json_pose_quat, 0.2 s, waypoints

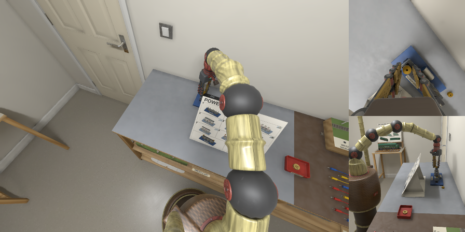R 618 523 113, 0 -1 -100, 94 -33 0, 33. Base. Camera 28 244 885, 36 33 -87, 68 -73 0
{"arm": {"position": [0.618, 0.523, 0.113], "rotation": [0.001, 0.816, 0.579, -0.003], "gripper": 0.033}, "base": [0.000, 0.000, 0.000]}

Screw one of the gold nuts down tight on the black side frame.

{"arm": {"position": [0.619, 0.523, 0.112], "rotation": [-0.003, 0.645, 0.764, 0.000]}}
